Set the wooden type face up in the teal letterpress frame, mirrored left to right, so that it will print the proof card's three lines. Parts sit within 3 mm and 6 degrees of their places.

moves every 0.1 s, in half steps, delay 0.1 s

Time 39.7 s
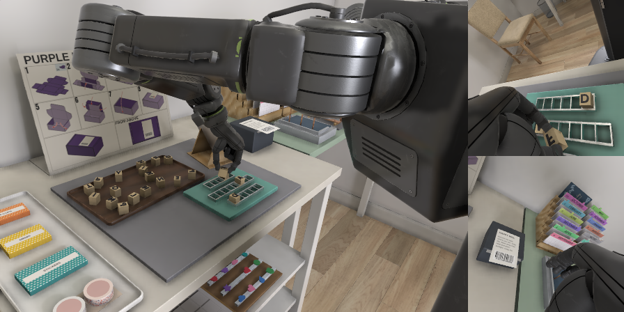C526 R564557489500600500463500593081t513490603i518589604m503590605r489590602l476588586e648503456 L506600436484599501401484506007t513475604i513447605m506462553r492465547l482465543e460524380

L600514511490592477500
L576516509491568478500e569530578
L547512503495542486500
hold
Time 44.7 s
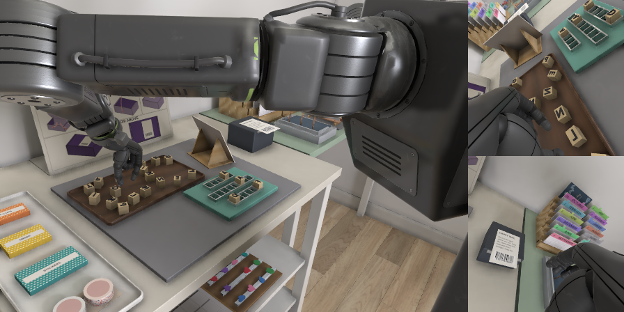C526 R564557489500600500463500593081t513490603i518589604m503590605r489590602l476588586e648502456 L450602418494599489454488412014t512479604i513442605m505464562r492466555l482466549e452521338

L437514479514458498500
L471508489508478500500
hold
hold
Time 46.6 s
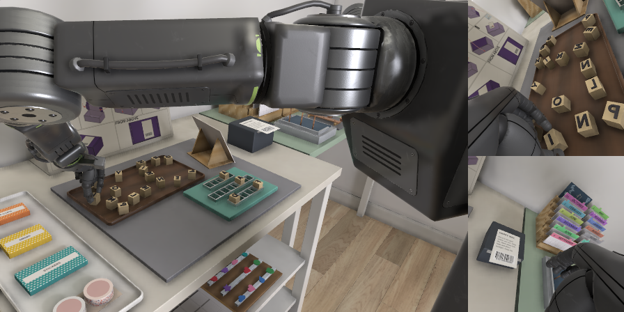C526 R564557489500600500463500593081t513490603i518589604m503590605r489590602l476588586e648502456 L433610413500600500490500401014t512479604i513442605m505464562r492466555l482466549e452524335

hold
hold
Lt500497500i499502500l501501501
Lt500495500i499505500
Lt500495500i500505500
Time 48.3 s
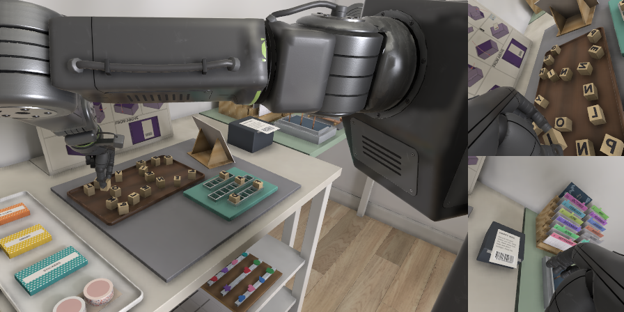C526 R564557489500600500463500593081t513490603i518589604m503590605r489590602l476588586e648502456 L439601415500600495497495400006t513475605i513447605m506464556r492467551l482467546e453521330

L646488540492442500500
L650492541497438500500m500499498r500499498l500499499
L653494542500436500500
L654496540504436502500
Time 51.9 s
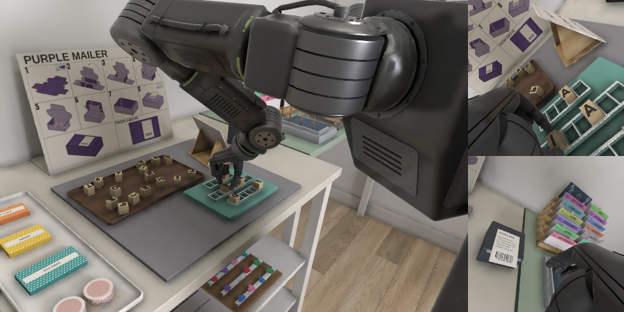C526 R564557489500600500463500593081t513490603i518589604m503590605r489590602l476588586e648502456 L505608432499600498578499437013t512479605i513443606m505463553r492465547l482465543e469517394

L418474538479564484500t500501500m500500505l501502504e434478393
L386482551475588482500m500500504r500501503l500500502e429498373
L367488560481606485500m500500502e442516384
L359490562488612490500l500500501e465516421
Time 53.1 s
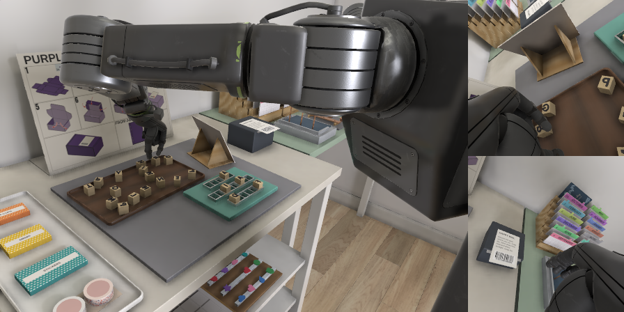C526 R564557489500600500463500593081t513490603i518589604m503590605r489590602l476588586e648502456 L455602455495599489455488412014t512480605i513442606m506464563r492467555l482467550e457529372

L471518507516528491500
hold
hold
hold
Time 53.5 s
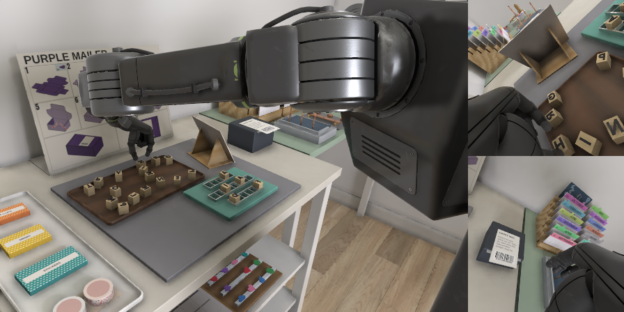C526 R564557489500600500463500593081t513490603i518589604m503590605r489590602l476588586e648502456 L448606457501600499436500423014t512480605i513442606m506464563r492467555l482467550e462538378

hold
L501500499
L499510499
L499522499501500501500
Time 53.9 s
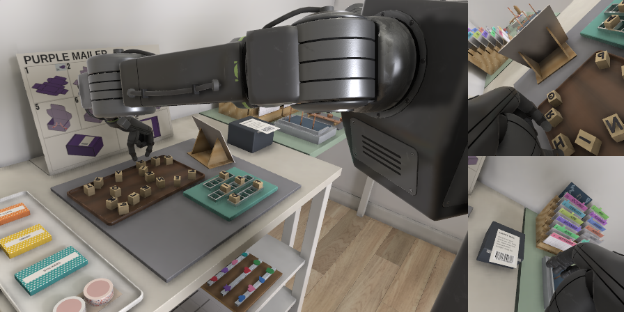C526 R564557489500600500463500593081t513490603i518589604m503590605r489590602l476588586e648502456 L448606457500600500436500423014t512480605i513442606m506464563r492467555l482467550e462538378

L500528497
L501526499
L503518497
hold
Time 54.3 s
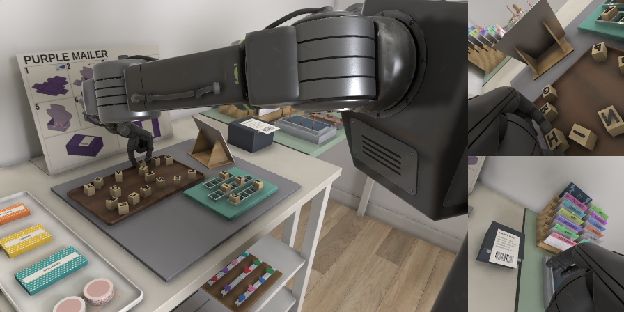C526 R564557489500600500463500593081t513490603i518589604m503590605r489590602l476588586e648502456 L448610457500600500436500423014t512480605i513442606m506464563r492467555l482467550e463540380

L503502497
hold
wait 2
Lt500494500i500506500
hold
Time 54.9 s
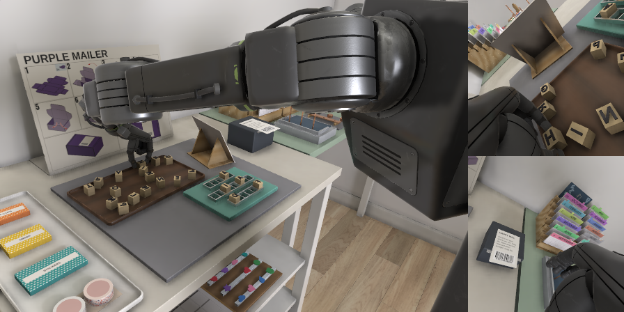C526 R564557489500600500463500593081t513490603i518589604m503590605r489590602l476588586e648502456 L448611457500600500436500423014t512479605i513442606m506464563r492467555l482467550e464541380

Li500506500
L503496497t500499499i500503499
Lt501494498i501507498m500500499
L501496499t501489497i502511496m500500497r500500498l500500498
L501490499t502487496i502512496
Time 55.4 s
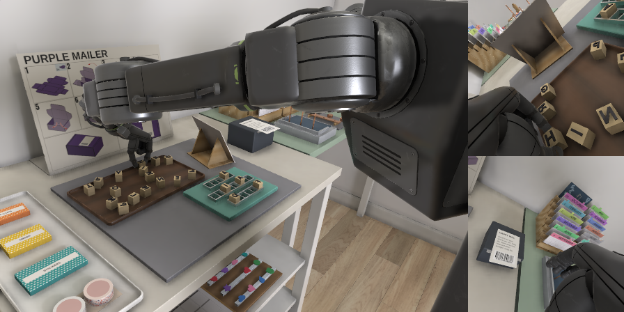C526 R564557489500600500463500593081t513490603i518589604m503590605r489590602l476588586e648502456 L448611457500600500436500423008t512476605i513447606m506464563r492467555l482467550e464541380

L503480497m500500497r500500497
L503466497m500500497l501500498
L506452497499498501500t501488497r500500498
L523448498493484507500m500500497r500500498l501500498
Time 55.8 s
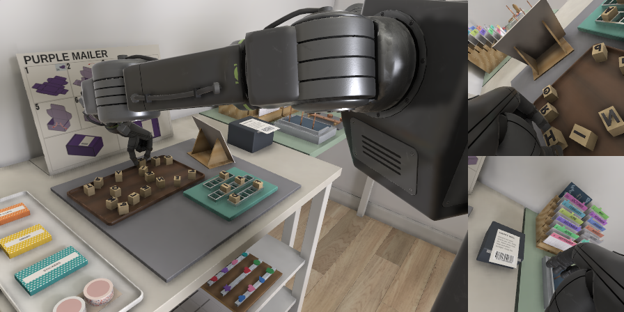C526 R564557489500600500463500593081t513490603i518589604m503590605r489590602l476588586e648502456 L448610457500600500436500423007t513475604i513448605m506464559r492467553l482467548e463540379

L548454496484466512500
L581464493478442512500m500500497r499500498l500500498e469432463
L608474490477422510500
L624482487479410506500
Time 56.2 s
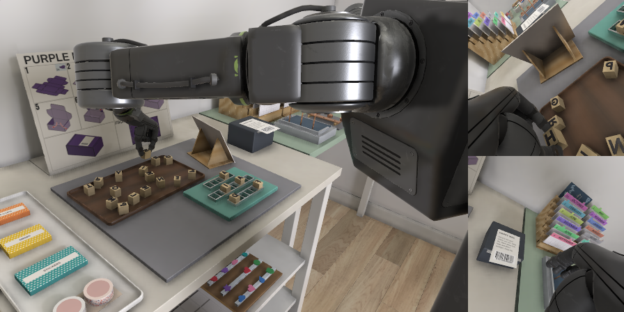C526 R564557489500600500463500593081t513490603i518589604m503590605r489590602l476588586e648502456 L453602457495600492448491415007t513475604i513448605m506464556r492467550l483467545e458532374

L634490486486402502500m500499498r500499499l500499499
L638494484492396500500
L644496485501390499500
L648498483510386502500
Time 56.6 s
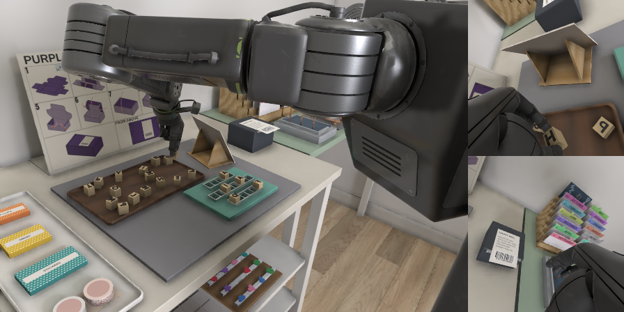C526 R564557489500600500463500593081t513490603i518589604m503590605r489590602l476588586e648503456 L470600455497598480490480403007t513475604i513448605m506463553r492467549l482467544e457522374

L651502483521382508500r500499499l500499499e542526578
L644504485528388512500e558528599
L619510488531408515500e567522602
L587512491526434517500e572500599
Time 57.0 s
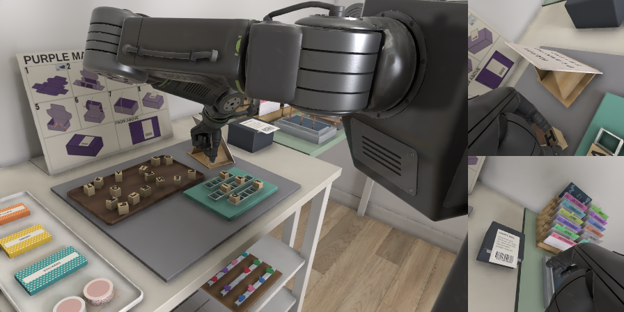C526 R564557489500600500463500593081t513490603i518589604m503590605r489590602l476588586e648502456 L497601452506599487555486418007t513475604i513448605m506463553r492466548l482465543e462525384

L550508495516462512500r499499499e554488570
L521504497e532484541
hold
hold
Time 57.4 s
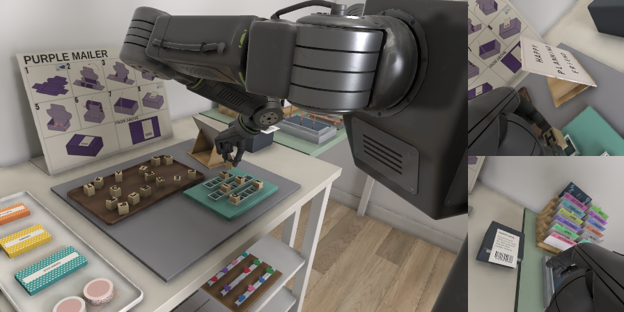C526 R565558489500600500463500593081t513490603i518589604m503590605r489590602l476588586e648502456 L508603451500600500577500436007t513475604i513448605m506463553r491465547l482465543e471524396

hold
hold
L499500499500500503500
L497504497498502504500e508494509
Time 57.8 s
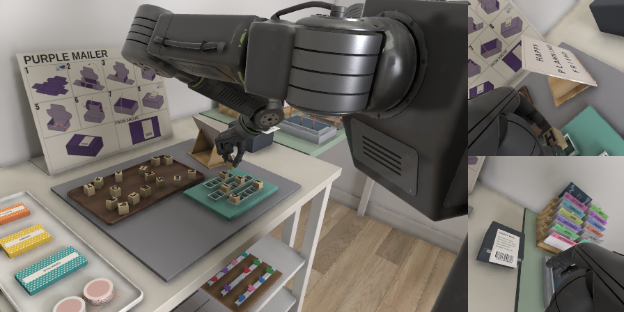C526 R564557489500600500463500593081t513490603i518589604m503590605r489590602l476588586e648502456 L508603451500600500577500437007t513475604i513448605m506463553r491465547l482465543e471524397

L496516496e515490516
L497528497e520486522
L497530497e519488521
L499526499e515490516
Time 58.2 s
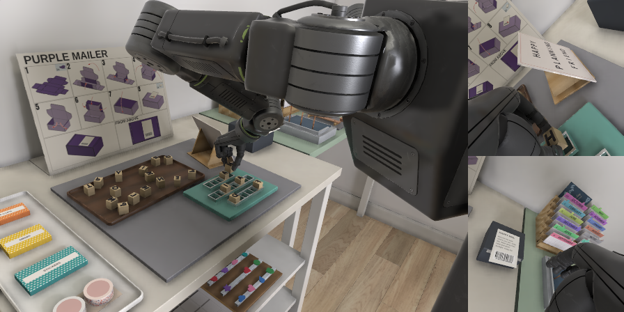C526 R564557489500600500463500593081t513490603i518589604m503590605r489590602l476588586e648502456 L507606451498600499577501436007t513475604i513448605m506463553r491465547l482465543e473522398

L500520497
L500516497
L500510497
L500506497
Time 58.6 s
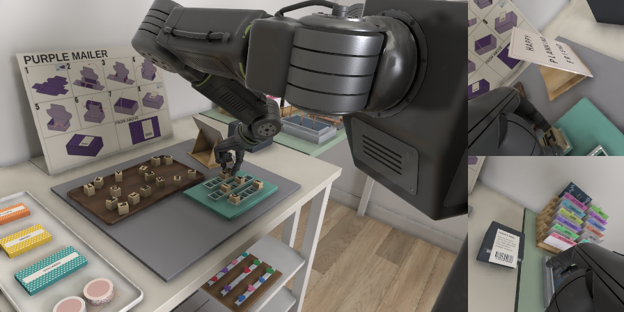C526 R564557489500600500463500593081t513490603i518589604m503590605r489590602l476588586e648502456 L507609451498600499577501436007t513475604i513448605m506463553r491465547l482465543e475522401

hold
L501500499
hold
hold
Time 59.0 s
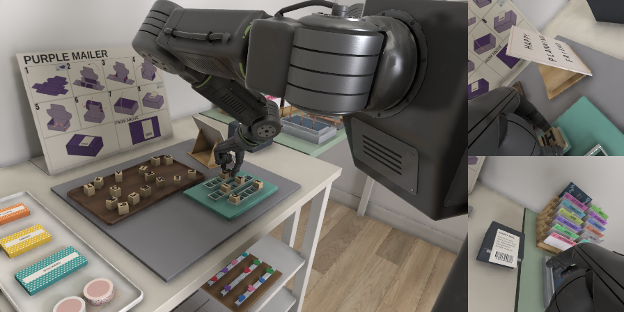C526 R564557489500600500463500593081t513490603i518589604m503590605r489590602l476588586e648502456 L507610451498600499577501436007t513475604i513448605m506463553r491465547l482465543e475522401

hold
hold
L497500497
hold
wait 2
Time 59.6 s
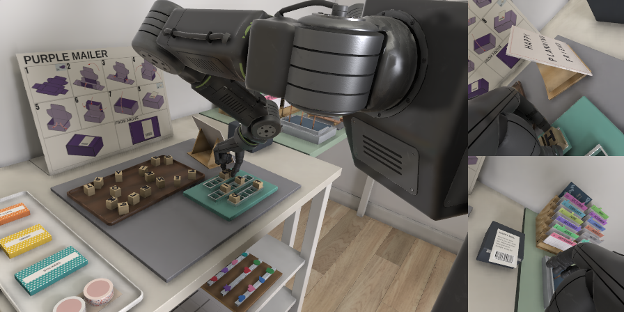C526 R564557489500600500463500593081t513490603i518589604m503590605r489590602l476588586e648502456 L507610451498600499577501436007t513475604i513448605m506463553r491465547l482465543e475522401

Lt500491498i501508498r500499500
Lt500497499i500503499r500499500
Lt500501500i500499500r500501500
Lt500501500i500499500r500501500
L500498497t500502500i500498500
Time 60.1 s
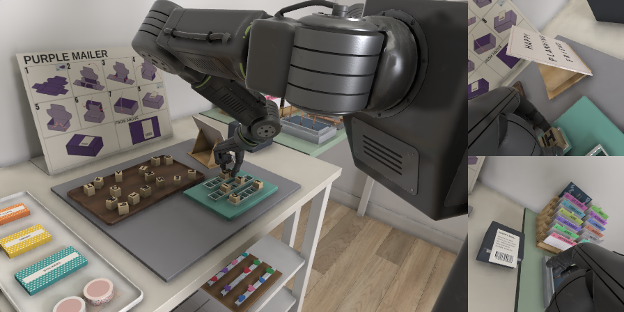C526 R564557489500600500463500593081t513490603i518589604m503590605r489590602l476588586e648502456 L507610451498600499577501436009t513476604i513447605m506463553r491464547l482465543e475522401

L500492497t500502500i500498500
L501478499t500503500i500497500
L497466497500502500500t500501500m500501503r500500501l500500501
L482462487495516494500i500498500m500501506r500501503l500501503
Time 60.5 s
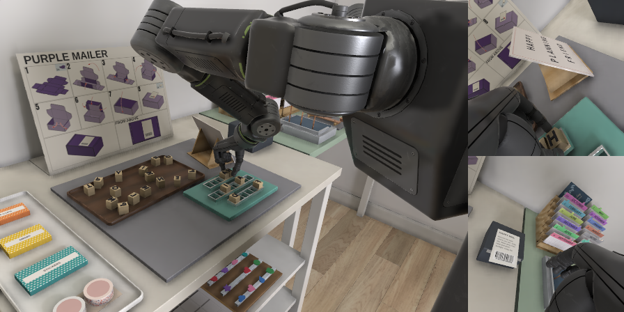C526 R564557489500600500463500593081t513490603i518589604m503590605r489590602l476588586e648502456 L507608451498600499577501436013t512479604i513444605m506463553r491465547l482465543e475522400

L463466472489536488500m500501507l501502503
L433474448482566484500r500501505l501501504e411472383
L408482427477592483500m499500504r500500504l500500503e395494333
L389488412478610488500e399512302
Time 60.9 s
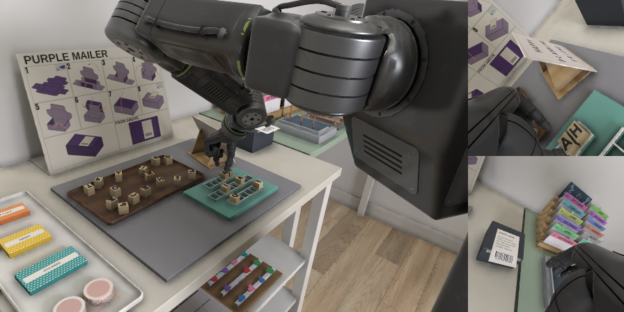C526 R565557489500600500463500593081t513490603i518589604m503590605r489590602l476588586e648502456 L500603446503600492560491421013t512479604i513442605m506464560r491466552l482467547e467517392

L384494406483618491500r500500502l500500501e423522299
L386494409492618494500r500500502l500500501e451522320
L390496413497614497500
L396496417503610497500
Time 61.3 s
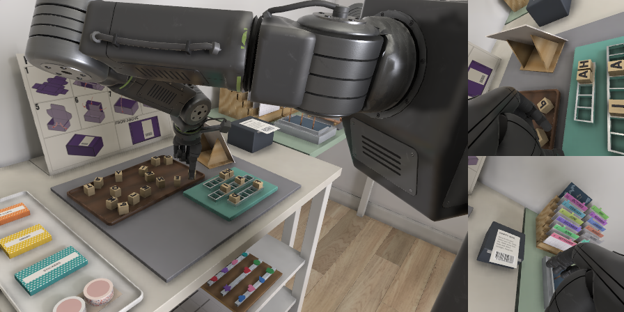C526 R564557489500600500463500593081t513490603i518589604m503590605r489590602l476588586e648502456 L484603433501598480509480402013t512479604i513442605m505464562r491466554l482467549e453519361

L399496419509606498500l501500501
L400500418512606495500
L400504415515606489500
L401508417518606484500l500501500
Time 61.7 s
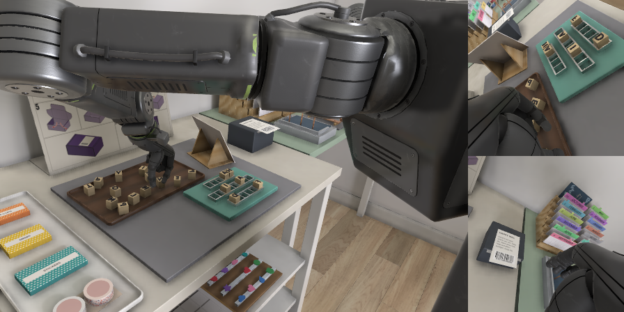C526 R564557489500600500463500593081t513490603i518589604m503590605r489590602l476588586e648502456 L465603418491598485447483417013t512479604i513442605m505464562r491466555l482467550e452520342

L416512430519592480500
L436516448521572478500
L463512469515546484500
hold
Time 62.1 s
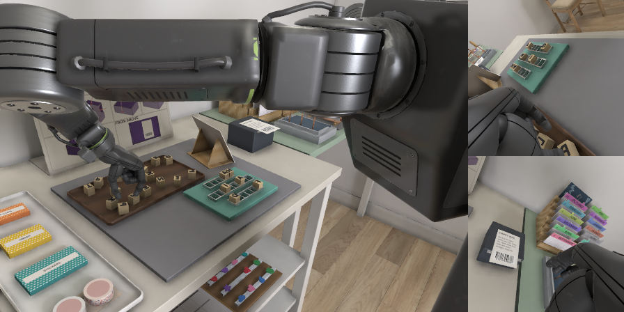C526 R564557489500600500463500593081t513490603i518589604m503590605r489590602l476588586e648502456 L451605407498600498414497450013t512479604i513442605m505464562r491466555l482468550e452523339

L497502494
hold
hold
hold
L501512499499500501500
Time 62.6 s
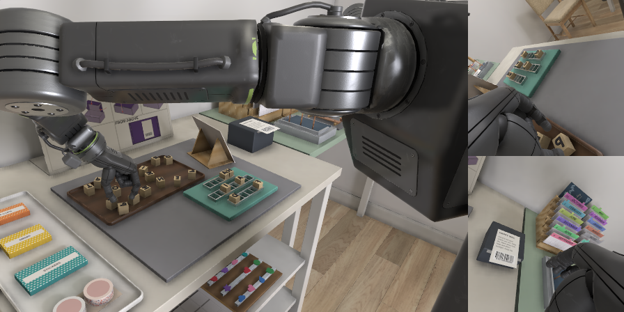C526 R564557489500600500463500593081t513490603i518589604m503590605r489590602l476588586e648502456 L450606406500600501410501456013t512479604i513442605m505464562r491466555l482468550e452524340

L500524500
L501530499
L503528500
L503518500
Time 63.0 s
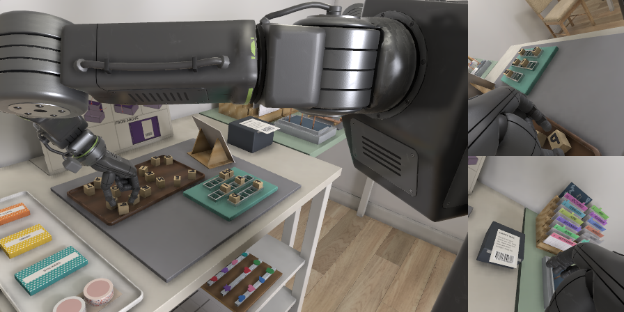C526 R564557489500600500463500593081t513490603i518589604m503590605r489590602l476588586e648502456 L450609406500600500410500456013t512479604i513442605m505464562r491466555l482468550e452525342

hold
hold
hold
hold
hold
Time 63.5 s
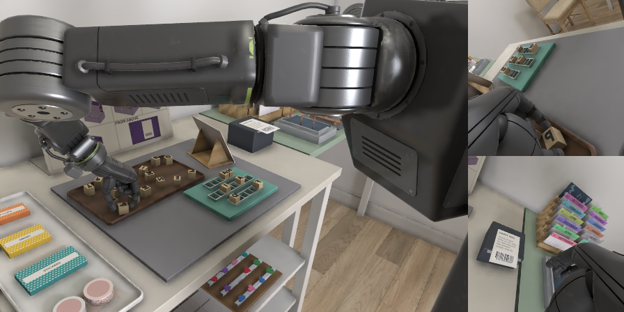C526 R564557489500600500463500593081t513490603i518589604m503590605r489590602l476588586e648502456 L450611407500600500410500456013t512479604i513442605m505464562r491466555l482468550e452526343

hold
L504498499
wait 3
Lt500497500i500503500
L503496500t500495500i500505500
Lt500495500i500505500
Lt500495500i500505500
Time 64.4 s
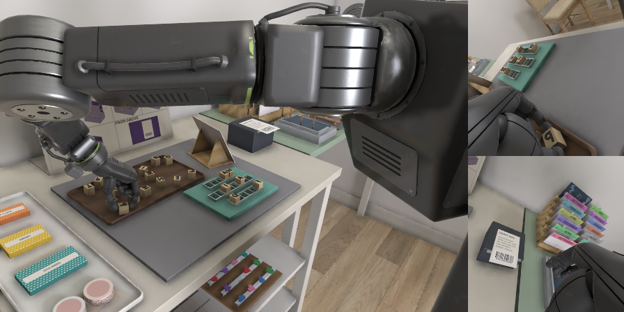C526 R564557489500600500463500593081t513490603i518589604m503590605r489590602l476588586e648502456 L450611407500600500410500456009t513476605i513445606m505464562r491466555l482468550e452526343

Lt500498499i500503499
L503496497t501494498i501507498m500499499r500500499
L503490497t501489496i502511496m500500497r500500497l501500498
L501480499t501488496i502512496
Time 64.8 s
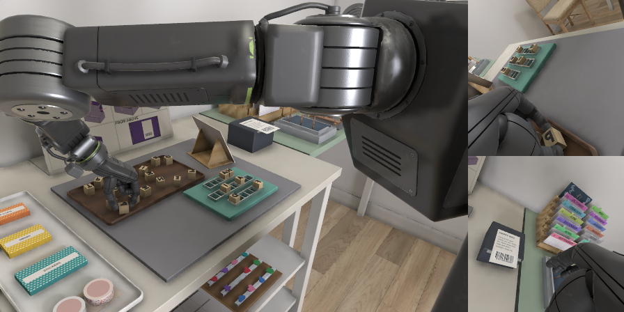C526 R564557489500600500463500593081t513490603i518589604m503590605r489590602l476588586e648502456 L450611407500600500410500456008t513476604i513446605m505464562r492466555l482468550e452526343

L501466499t501488497m500500497
L504454502499496501500m500500497r500500498l501500498
L518450511495484507500r500500498
L537454523491464514500m500500497r500500498l500500498
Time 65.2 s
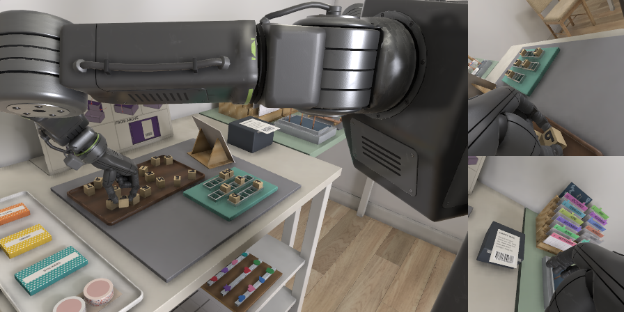C526 R564557489500600500463500593081t513490603i518589604m503590605r489590602l476588586e648502456 L450606407499600499411499455007t513475604i513447605m505463557r492466552l483467547e452524341

L563464542485436519500
L584472559482410519500m500500498r500500498l500500498
L596482572484394515500m500500498r500500498
L603488576488388511500
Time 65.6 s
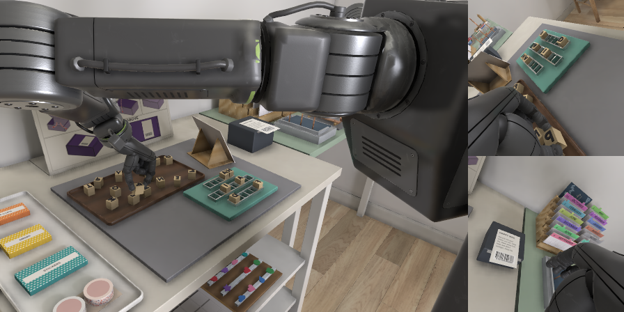C526 R564557489500600500463500593081t513490603i518589604m503590605r489590602l476588586e648502456 L459601413491599488433485428007t513475604i513447605m505463555r492467550l482467545e452522337

L606492579494384505500
L607494578499382501500m500499499r500499499l500499499
L609494579506378500500
L609496579513376502500
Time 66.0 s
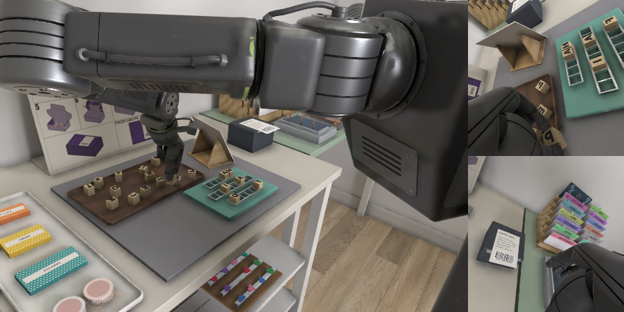C526 R564557489500600500463500593081t513490603i518589604m503590605r489590602l476588586e648502456 L476600425498597478488478403007t513475604i513447605m505463553r492466549l482467544e451521346

L610498581521374505500e528532643
L609502579528374510500r500499499l500499499e549540665
L596508569531390515500e561528667
L579514553528414518500e573506659
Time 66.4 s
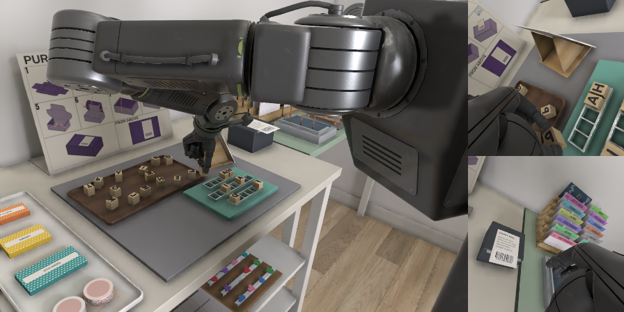C526 R564557489500600500463500593081t513490603i518589604m503590605r489590602l476588586e648502456 L491600436506599485545484412007t513475604i513447605m505462553r492466548l482466543e455525366

L552512533521444516500e562478623
Lr499499499l500499500e542478575
L510502505507486505500
hold
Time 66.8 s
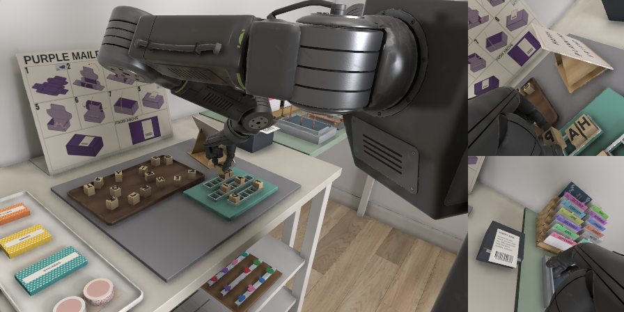C526 R565558489500600500463500593081t513490603i518589604m503590605r489590602l476588586e648502456 L501603444500600500576500435007t513475604i513447605m505462553r492464547l482465543e464525387

hold
hold
L500514500499498501500e513498518
L500528500498496504500e521496529
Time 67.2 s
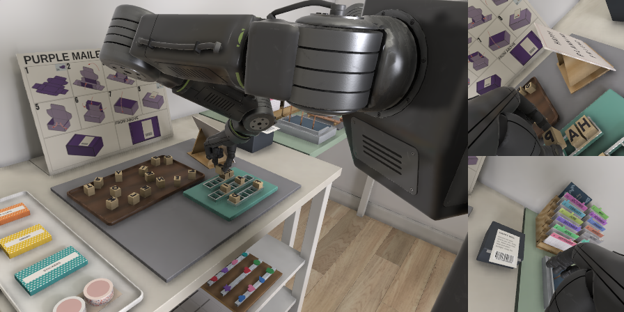C526 R564557489500600500463500593081t513490603i518589604m503590605r489590602l476588586e648502456 L501603444500600500577500437007t513475604i513447605m505462553r491464547l481465543e465524389

L500534500498496504500e524496532
L499528499e517492525
L500522497e515496519
L500518497e511494515
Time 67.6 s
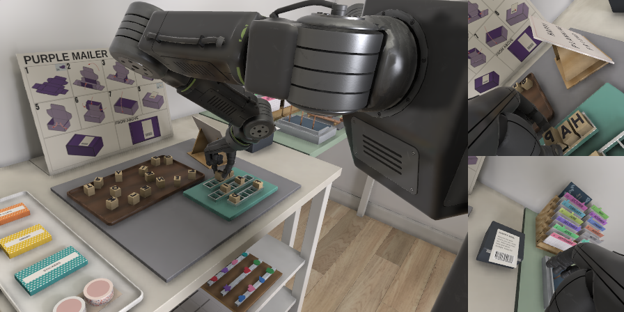C526 R564557489500600500463500593081t513490603i518589604m503590605r489590602l476588586e648502456 L501607444498600499578501438007t513475604i513447605m505462553r491464547l481465543e468523393

Le511498512
hold
hold
hold
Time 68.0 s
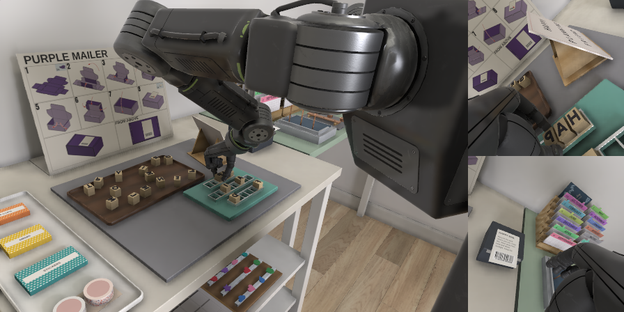C526 R564557489500600500463500593081t513490603i518589604m503590605r489590602l476588586e648502456 L501610444498600499578501438007t513475604i513447605m505462553r491464547l481465543e469522394

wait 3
L499500499
L497500497
hold
hold
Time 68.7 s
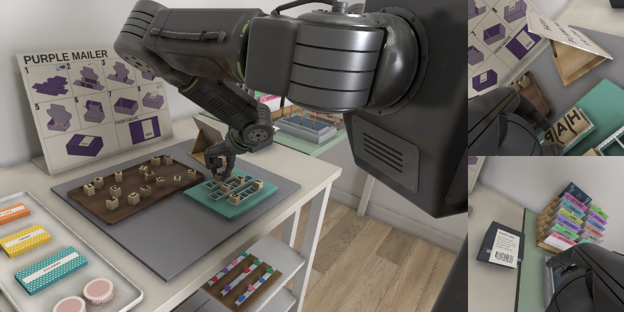C526 R564557489500600500463500593081t513490603i518589604m503590605r489590602l476588586e648502456 L501610444498600499578501438007t513475604i513447605m505462553r491464547l481465543e469523394

hold
Lt502491498i501508498
Lt500497499i500503499
Lt500501500i500499500
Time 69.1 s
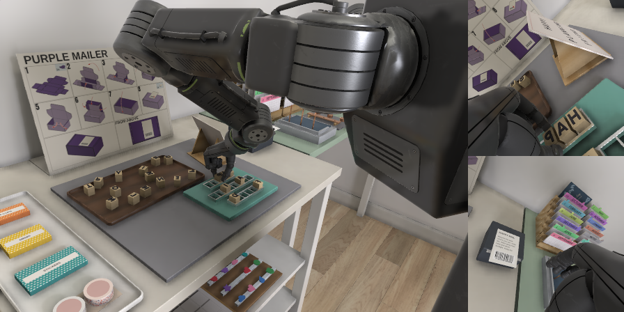C526 R564557489500600500463500593081t513490603i518589604m503590605r489590602l476588586e648502456 L501610444498600499578501438007t513475604i513447605m505462553r491464547l481465543e469522394

L500498497i500499500
Lt500502500i500498500
L501492499t500502500i500498500
L501480499t500502500i500498500
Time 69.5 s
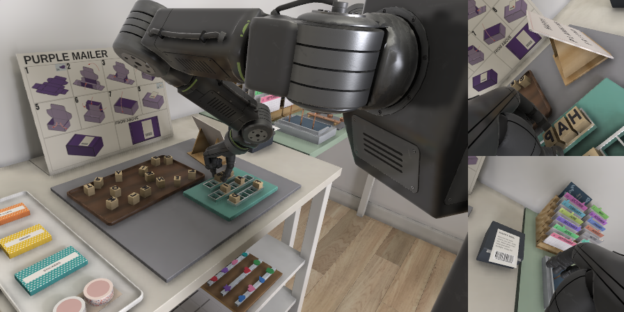C526 R564557489500600500463500593081t513490603i518589604m503590605r489590602l476588586e648502456 L501610444498600499578501438010t513477605i513445605m505462553r491464547l481465543e469522394

L497466497t500502500m500501502r500500501l500500501
L479462495497506497500i500499500m500500505r500502505l501502503
Re497502500 L452464490495516494500i500499500m500500505r500501504l500501503e462462450
L414474484492530491500m500500505r501502504l501502505e441468410
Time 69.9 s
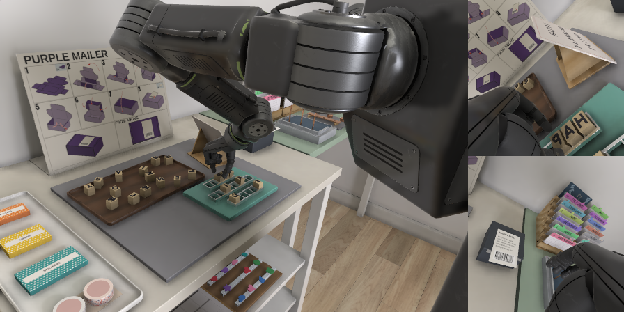C526 R564557489500600500463500593081t513490603i518589604m503590605r489590602l476588586e648502456 L500606444498600499578501438013t513479605i513443605m505463555r491465548l481465544e468520393

L382482478491540490500i499499500m500500502r500501504l500500503e427490371
Re496502501 L359488474493548490500m500500502r500500504e427516341
L348492471495552491500m500500502l500500501e443520346
L344496467497554497500r500500502l500500501e460518360
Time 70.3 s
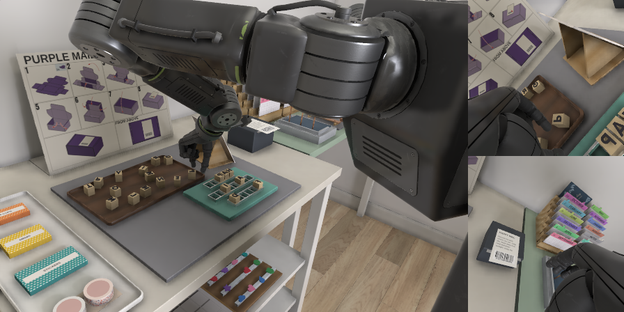C526 R564557489500600500463500593081t513490603i518589604m503590605r489590602l476588586e648502456 L484602441503600494565493424014t513479605i513442605m505463559r492466554l482466548e457517375

L346496468500554500500m500500502e475510384
L347498470503554500500m500500502l500500501e485508405
L348500468506554500500e491504432
L350502470510552502500e496512452
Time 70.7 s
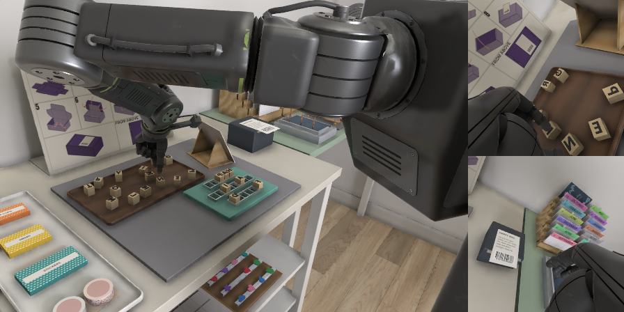C526 R564557489500600500463500593081t513490603i518589604m503590605r489590602l476588586e648502456 L460602436504600491540490409014t513479605i512442605m505463561r492466556l482466549e452519354

L354504471513550505500l501501501e500520467
L375510477515542505500
L404516482515534505500
L440516488511522503500
